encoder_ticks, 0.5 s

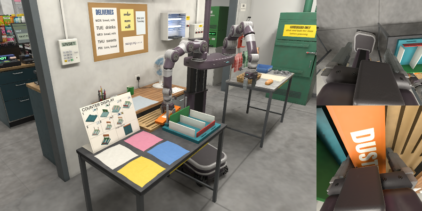R joints 84 85 12 81 -22 10 7, 82 -518 42, -8 12 -99, -93 -36 3, 94. L joints -28 44 21 81 0 34 28, 458 -25 293, 0 0 -100, 0 -100 0, 94. Torso joints 949. Base. Camera 1468 -1557 832, -77 52 -37, 56 83 -1
3002,3014,2182,2973,1801,2161,2123,94,1729,2551,2285,2966,2049,2438,2367,94,949,0,0,2048

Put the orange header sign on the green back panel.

3001,3016,2180,2972,1807,2163,2122,40,1728,2551,2285,2966,2049,2438,2367,94,949,0,0,2048
